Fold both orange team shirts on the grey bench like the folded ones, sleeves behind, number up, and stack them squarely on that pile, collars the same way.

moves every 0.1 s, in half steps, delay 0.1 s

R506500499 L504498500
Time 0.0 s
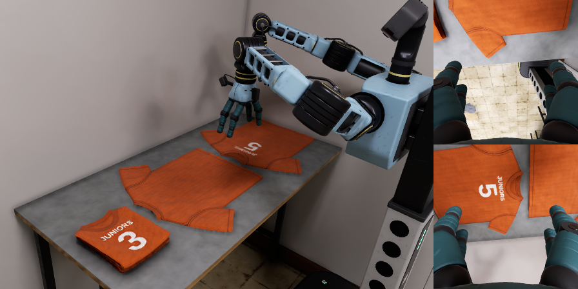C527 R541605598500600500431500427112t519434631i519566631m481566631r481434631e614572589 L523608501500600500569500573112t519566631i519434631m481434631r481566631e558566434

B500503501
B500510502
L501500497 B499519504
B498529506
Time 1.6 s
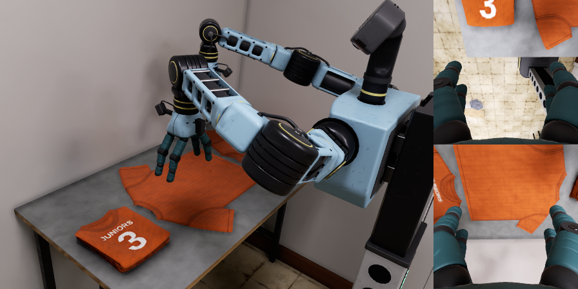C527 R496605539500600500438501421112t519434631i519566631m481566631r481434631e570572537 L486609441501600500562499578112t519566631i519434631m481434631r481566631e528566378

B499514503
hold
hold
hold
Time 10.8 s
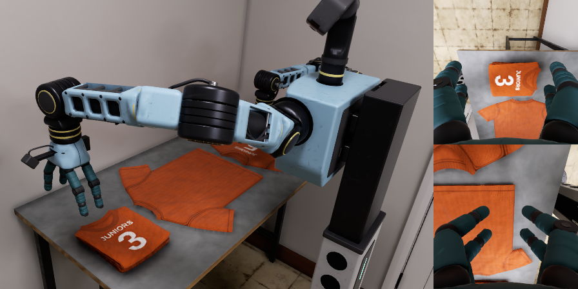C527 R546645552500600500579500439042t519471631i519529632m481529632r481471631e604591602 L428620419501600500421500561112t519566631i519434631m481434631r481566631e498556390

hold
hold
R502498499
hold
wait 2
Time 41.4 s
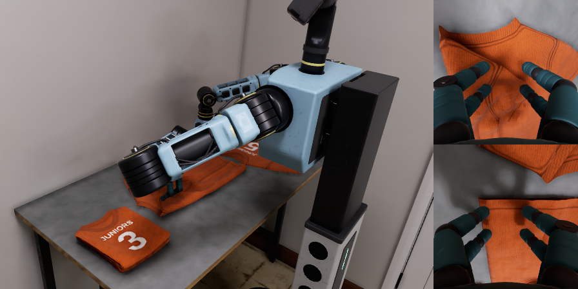C527 R496676592500600500579500439041t518471631i519529631m481529631r481471631e569600602 L466673506473594521431466564041t518529631i519471631m481471631r481529631e467604421

L516514486
L516506486
L515502485
L515498485
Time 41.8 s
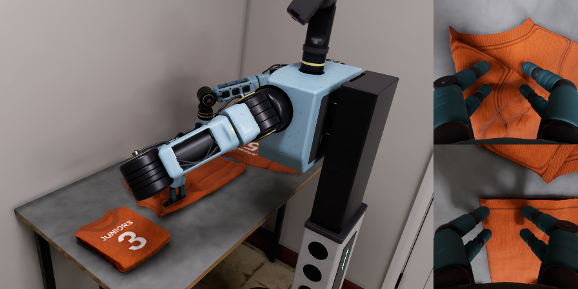C527 R496676592500600500579500439041t518471631i519529631m481529631r481471631e569600602 L468677504473594521431466564041t518529631i519471631m481471631r481529631e468605420

L515498485
L517498484
L518500486
L518500486
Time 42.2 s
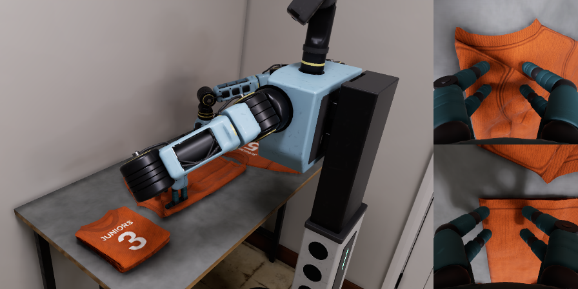C527 R496676592500600500579500439041t518471631i519529631m481529631r481471631e569600602 L470677502473594521431466564041t518529631i519471631m481471631r481529631e469605418

L515500485
L515498485
L517498484
L517498484
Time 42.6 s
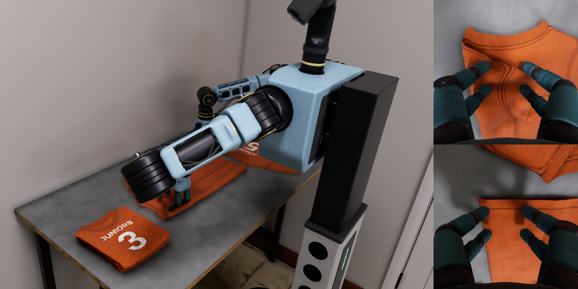C527 R496676592500600500579500439041t518471631i519529631m481529631r481471631e569600602 L473677499473594521431466564041t518529631i519471631m481471631r481529631e470604416

L516498486
L513488490
L506476495
L494462507
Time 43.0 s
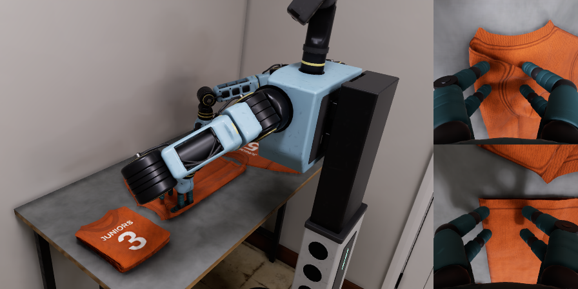C527 R496676592500600500579500439041t518471631i519529631m481529631r481471631e569600602 L475676497473594521431466564041t518529631i519471631m481471631r481529631e470603415

L483452521
L474448529
L473448532
L480462524
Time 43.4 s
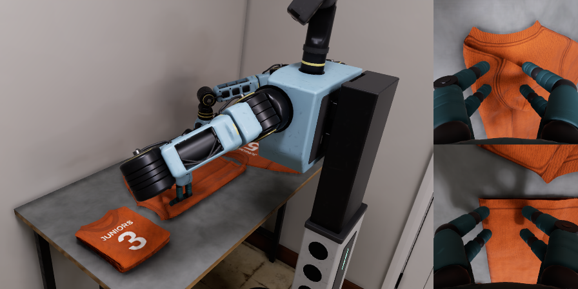C527 R496676592500600500579500439041t518471631i519529631m481529631r481471631e569600602 L473670499473594521431466564041t518529631i519471631m481471631r481529631e469602415

L489476514
hold
hold
hold
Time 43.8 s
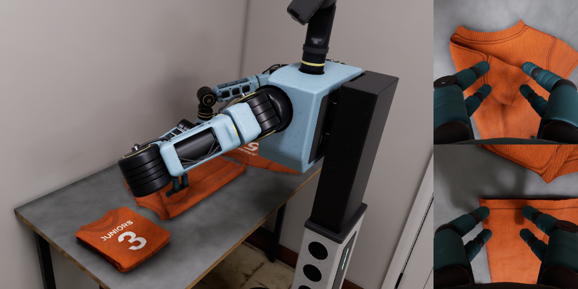C527 R496676592500600500579500439041t518471631i519529631m481529631r481471631e569600602 L470665502473594521431466564041t518529631i519471631m481471631r481529631e468601417

hold
L496500506497502499500e492496512
Rt500501500i500499500m500498500r500501500 L488500516497504497500t500499500i500502500m500502500r500499500
Rm500499500 L476500530494508496500i500501500m500501500
R500500500 L468500541493510494500
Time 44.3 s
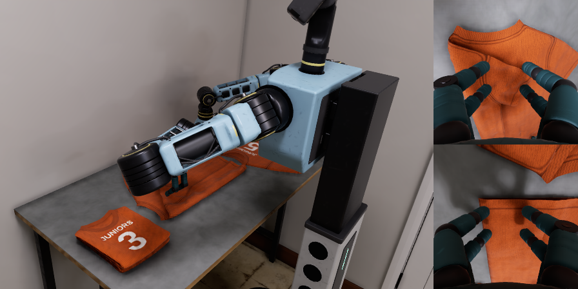C527 R496676592500600500579500439041t518471631i519529631m481529631r481471631e569600602 L469665503474594520432467565041t518529631i519471631m481471631r481529631e467601419

Rt500504499i500494499m500494499r500506499 L457498552490514493500t500496500i500506499m500506499r500494499
Rt500502500i500498500m500498500r500502500 L452498559490518491500t501500500i500501500m500501500r500499500
R501498502t500504499i500494499m500494499r500506499 L448498565487520490500t500496500i500508499m500507499r500493499
Rt500499500i500501500m500500501r500499500 L447498567487520490500t500500501i500500501m500500501r500501500
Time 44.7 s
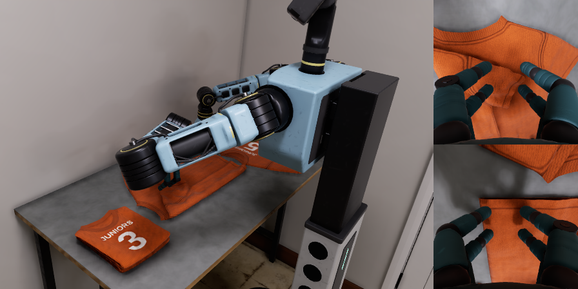C527 R496676592500600500579500439035t518474631i519525630m481525631r481475631e569600602 L463665510479596517435473571035t519526631i519475631m481475631r481525631e464602426

R501498502t500503499i500496499m500495499r500505499 L449500567487518490500t500496499i500505499m500505499r500496499
Rt500499500i500501500m500500501r500500501 L449500567489518490500t500499500i500499500m500500501r500500501
R500500500t500503500i500495500m500495499r500505500 L451500566490518491500i500499500r500500501
R500500500t500499501i500502501m500501500r500499501 L451502566490520491500
